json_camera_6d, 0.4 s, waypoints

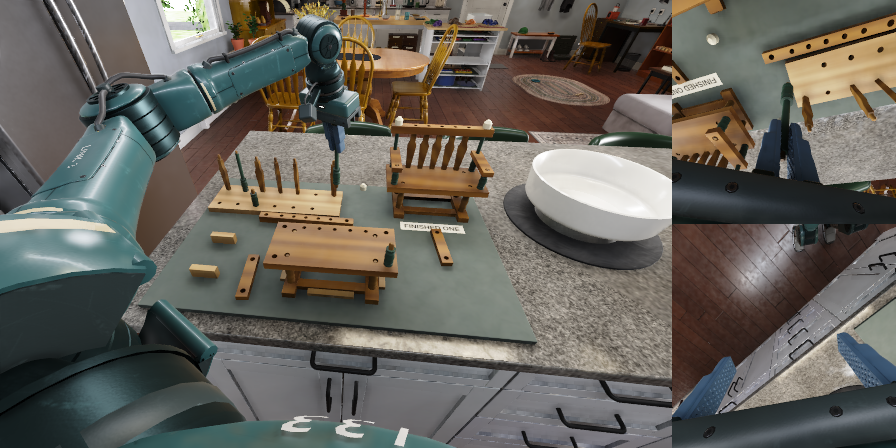R 450 91 39, 0 76 66, -81 -39 44, 110. L 2 -173 626, 15 58 80, -81 -39 43, 8. Base. Head 36 41. Camera 501, 0 -76 -65
{"right": {"position": [0.450, 0.091, 0.039], "rotation": [-0.587, 0.530, -0.612, -0.810, -0.385, 0.442], "gripper": 0.110}, "left": {"position": [0.002, -0.173, 0.626], "rotation": [-0.562, 0.713, -0.419, -0.814, -0.387, 0.433], "gripper": 0.008}, "base": [0.000, 0.000, 0.000], "head": [0.626, 0.714]}

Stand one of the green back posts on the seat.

{"right": {"position": [0.450, 0.091, 0.039], "rotation": [-0.587, 0.530, -0.612, -0.810, -0.385, 0.442], "gripper": 0.110}, "left": {"position": [0.079, -0.099, 0.534], "rotation": [-0.562, 0.712, -0.422, -0.814, -0.386, 0.433], "gripper": 0.000}, "base": [0.000, 0.000, 0.000], "head": [0.627, 0.713]}
